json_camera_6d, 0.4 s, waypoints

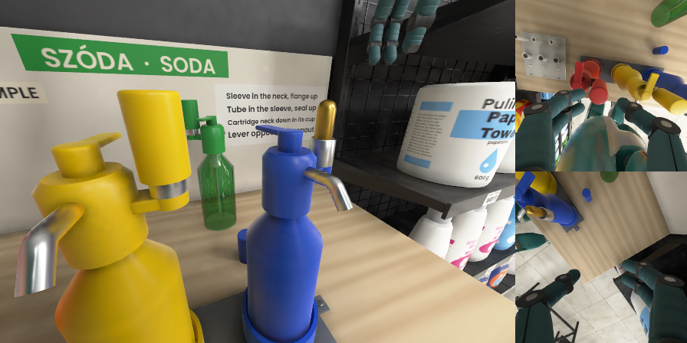R 190 -172 252, -1 93 37, 17 -36 92, 59, tips 0 -39 145, 12 38 147, -12 37 147. L -207 -66 60, 0 93 37, 90 -16 41, 45, tips 0 31 145, 12 -31 146, -12 -31 146. Base. Camera 301, 0 -93 -37
{"right": {"position": [0.190, -0.172, 0.252], "rotation": [-0.985, -0.076, 0.155, 0.173, -0.363, 0.916], "gripper": 0.059, "thumb": [0.000, -0.039, 0.145], "index": [0.012, 0.038, 0.147], "middle": [-0.012, 0.037, 0.147]}, "left": {"position": [-0.207, -0.066, 0.060], "rotation": [-0.438, -0.331, 0.836, 0.899, -0.159, 0.408], "gripper": 0.045, "thumb": [0.000, 0.031, 0.145], "index": [0.012, -0.031, 0.146], "middle": [-0.012, -0.031, 0.146]}, "base": [0.000, 0.000, 0.000]}

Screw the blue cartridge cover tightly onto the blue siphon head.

{"right": {"position": [0.195, -0.174, 0.247], "rotation": [-0.985, -0.076, 0.155, 0.172, -0.362, 0.916], "gripper": 0.060, "thumb": [0.000, -0.039, 0.145], "index": [0.012, 0.037, 0.147], "middle": [-0.012, 0.038, 0.147]}, "left": {"position": [-0.200, -0.070, 0.067], "rotation": [-0.462, -0.327, 0.825, 0.887, -0.167, 0.430], "gripper": 0.049, "thumb": [0.000, 0.034, 0.145], "index": [0.012, -0.033, 0.146], "middle": [-0.012, -0.033, 0.146]}, "base": [0.000, 0.000, 0.000]}
